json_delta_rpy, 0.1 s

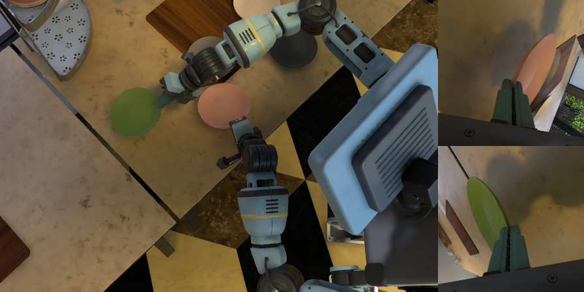R 719 -335 845, 69 23 -68, -66 -19 -73, 2. L 507 -272 836, 30 -68 -67, 27 -61 75, 2. Camera 518 232 2097, 2 -33 -94, -100 -2 -2

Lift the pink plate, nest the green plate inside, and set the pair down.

{"right": {"position": {"x": -12.9, "y": -5.1, "z": 16.2}, "rotation": {"roll": 0.5, "pitch": -0.8, "yaw": 3.3}, "grip": 0.00}, "left": {"position": {"x": 20.7, "y": 4.3, "z": 5.0}, "rotation": {"roll": -1.1, "pitch": -0.6, "yaw": 0.7}, "grip": 0.00}}
